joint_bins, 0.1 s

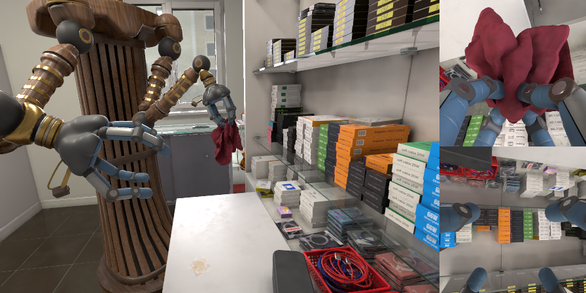R joints 74 41 -63 87 94 -78 -110, 729 -391 1114, 44 76 -47, -44 64 63, 112, tips 0 -66 179, 66 0 179, 0 66 179, -66 0 179. L joints -90 33 84 139 -41 -108 -46, 540 152 1122, 41 11 -91, -87 36 -34, 16, tips 0 18 178, 22 -1 179, 0 -18 180, -19 3 179. Torso joints 517. Camera 1159 -672 1273, -61 75 -24, 78 62 -4

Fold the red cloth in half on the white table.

128 128 128 128 128 128 128 255 128 108 122 147 128 122 128 147 122 109 128 122 128 128 128 128 128 128 128 2 128 128 128 128 128 128 128 128 128 128 128 128 128
